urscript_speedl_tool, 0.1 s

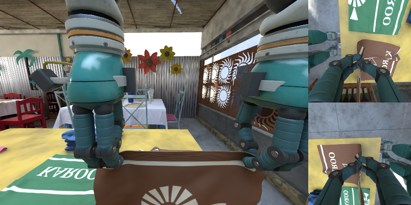R 164 116 149, -1 100 9, 1 9 -100, 0, tips 0 -4 146, 12 5 147, -12 4 146. L -67 110 148, -1 100 8, 1 -8 100, 0, tips 0 3 146, 12 -5 147, -12 -5 148. Base. Head 0 10. Camera 1098, 0 17 98, 100 0 0

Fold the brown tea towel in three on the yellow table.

speedl(in_tool([-0.001, -0.023, -0.027, 0.04, 0.00, 0.00]), a=5) # right
rq_move(255) # right
set_thumb([0.000, 0.000, 0.000]) # right
set_index([0.000, 0.000, 0.000]) # right
set_middle([0.000, 0.000, 0.000]) # right
speedl(in_tool([0.000, 0.027, -0.027, -0.05, 0.00, 0.00]), a=5) # left
rq_move(255) # left
set_thumb([0.000, 0.000, 0.000]) # left
set_index([0.000, 0.000, 0.000]) # left
set_middle([0.000, 0.000, 0.000]) # left
set_base([0.000, 0.000, 0.00])
set_head([0.00, 0.00])
